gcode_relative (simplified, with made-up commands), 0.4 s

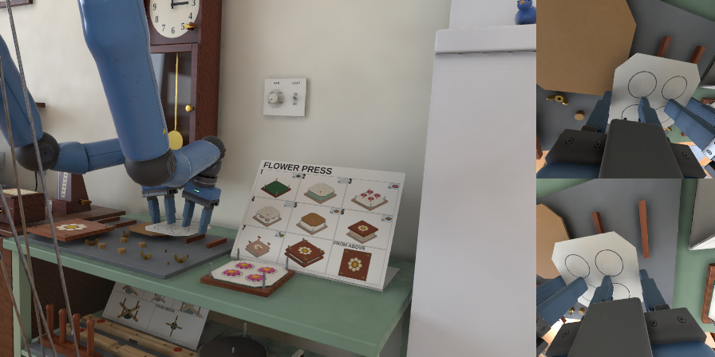R 539 -52 817, 0 21 -98, 2 -98 -21, 47. L 537 60 817, 0 -20 -98, 2 -98 20, 47. Base. Camera -422 -801 1105, 87 47 -12, 48 -87 5

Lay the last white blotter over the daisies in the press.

T1 G91 G1 X-41.2 Y-85.7 Z0.4 A-0.2 B-0.1 C1.0 S46.5
T2 G91 G1 X-42.6 Y-86.2 Z0.9 A0.2 B-0.2 C1.0 S46.5
